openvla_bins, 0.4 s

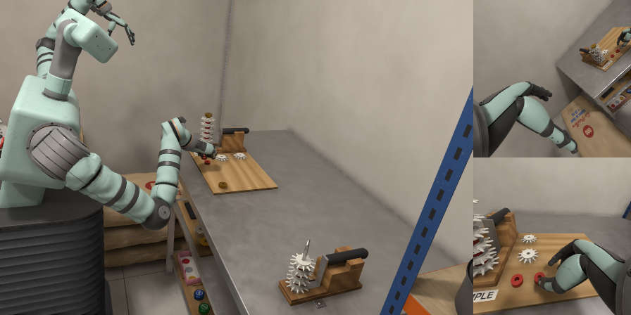R -108 -4 1312, 0 44 90, 98 16 -8, 16, tips 13 20 104, 13 59 105, 5 36 62. L -470 -464 1421, -12 90 43, -92 7 -39, 81, tips 13 10 103, 18 -89 104, 3 -89 105. Base. Camera 619, 11 -90 -43

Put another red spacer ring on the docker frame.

127 138 143 128 128 128 50 128 128 128 128 128 128 128 128 128 128 128 128 128 128 128 255 128 128 128 128 128 128 128 128 128 128 128 128
